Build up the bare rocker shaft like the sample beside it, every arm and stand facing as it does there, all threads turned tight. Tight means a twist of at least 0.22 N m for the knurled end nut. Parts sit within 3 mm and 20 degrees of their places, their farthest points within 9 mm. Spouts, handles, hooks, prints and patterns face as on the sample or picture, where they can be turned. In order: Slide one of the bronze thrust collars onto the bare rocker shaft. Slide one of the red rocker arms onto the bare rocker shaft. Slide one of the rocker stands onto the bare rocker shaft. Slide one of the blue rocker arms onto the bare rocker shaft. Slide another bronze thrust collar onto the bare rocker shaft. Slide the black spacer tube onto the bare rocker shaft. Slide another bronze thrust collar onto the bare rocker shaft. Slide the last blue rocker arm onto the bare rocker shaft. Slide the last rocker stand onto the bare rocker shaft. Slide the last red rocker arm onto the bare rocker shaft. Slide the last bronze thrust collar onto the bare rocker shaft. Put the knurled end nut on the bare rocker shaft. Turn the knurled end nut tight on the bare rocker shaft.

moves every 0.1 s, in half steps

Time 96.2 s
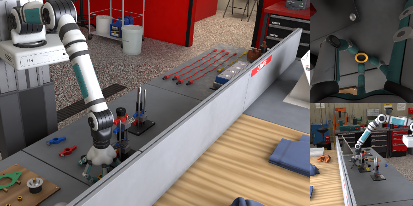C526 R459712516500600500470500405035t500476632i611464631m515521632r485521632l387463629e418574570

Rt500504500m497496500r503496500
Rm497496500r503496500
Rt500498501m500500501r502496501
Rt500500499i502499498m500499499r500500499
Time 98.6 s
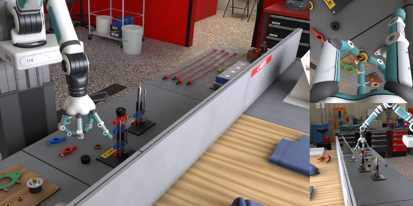C526 R443661515505600492454495412027t500479631i595469643m513517632r487517632l401468641e399534584

R513438580502496501500
R521450585502492501500
R526458589504490501500
R531466593504488501500
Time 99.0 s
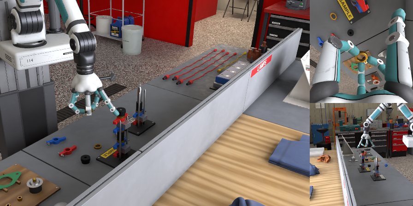C526 R447650534505600493459496409027t500479631i595469643m513517632r487517632l401468641e396523598

R538472593504486501500
R541478595504486501500
R542482593504484501500
R544488593504482501500
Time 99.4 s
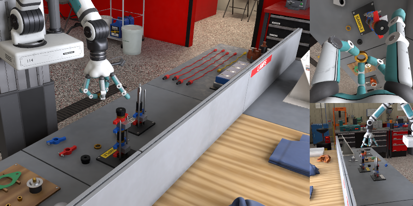C526 R455645555505600495470497405027t500479631i595469643m513517632r487517632l401468641e395518609

R546492592504482501500
R548496593503482503500
R551500592503480503500
R553506591502480501500
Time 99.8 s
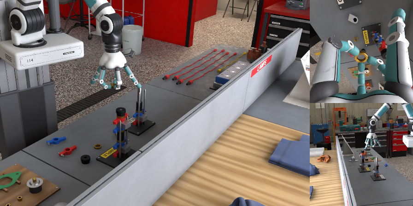C526 R466644576504600497485498401027t500479631i595469643m513517632r487517632l401468641e397516617

R553510591502480501500
R554514589503480503500
R557518588503480503500
R558522584503480503500t500503499i504499497m497497497r503497497
